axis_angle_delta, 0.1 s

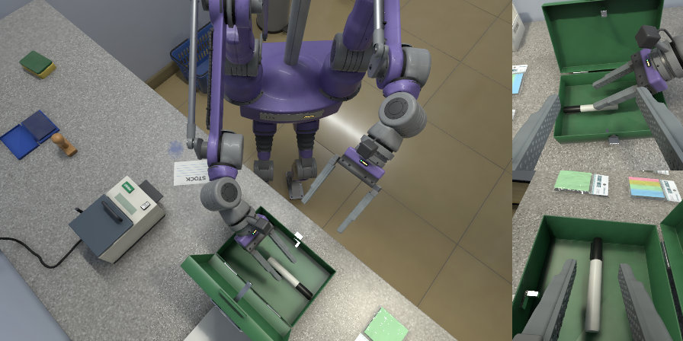R 596 -95 75, 59 57 -57, 70 -72 0, 44. L 514 -17 235, 59 -59 -55, -71 -70 0, 80. Camera 704 -167 873, -41 2 -91, 5 100 0

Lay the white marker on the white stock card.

right position: 0.0 -0.1 0.0; rotation: -0.74 -0.34 -0.58 0.2; gripper: 4.2
left position: 0.0 0.0 0.0
